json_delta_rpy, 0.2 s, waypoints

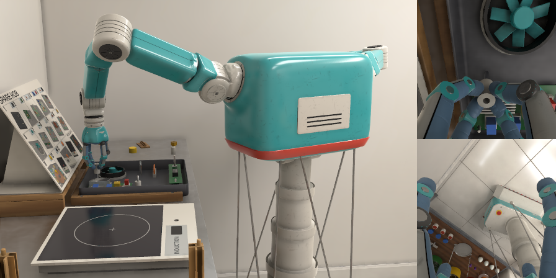R 391 -302 927, -1 1 -100, -93 37 1, 126, tips 0 -73 123, 72 0 123, 0 72 123, -72 0 123. L 255 581 873, -1 1 -100, 41 -91 -1, 12, tips 0 13 122, 13 0 122, 0 -13 122, -12 0 123. Base. Camera -1149 873 1296, 87 -43 -24, -44 -90 0

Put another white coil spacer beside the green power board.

{"right": {"position": {"x": 0.7, "y": -0.2, "z": -0.4}, "index": {"index_x": -0.1, "index_y": 0.0, "index_z": 0.0}}, "left": {"position": {"x": 0.5, "y": 0.0, "z": -15.2}, "rotation": {"roll": -0.7, "pitch": 0.0, "yaw": 0.0}, "grip": 0.00, "thumb": {"thumb_x": 0.0, "thumb_y": -11.6, "thumb_z": -6.9}, "index": {"index_x": -18.9, "index_y": 0.0, "index_z": -11.3}, "middle": {"middle_x": 2.0, "middle_y": 17.0, "middle_z": -9.0}, "ring": {"ring_x": 18.6, "ring_y": 0.0, "ring_z": -10.6}}, "base": {"forward": -0.1, "left": 0.0, "turn_left": 0.0}}
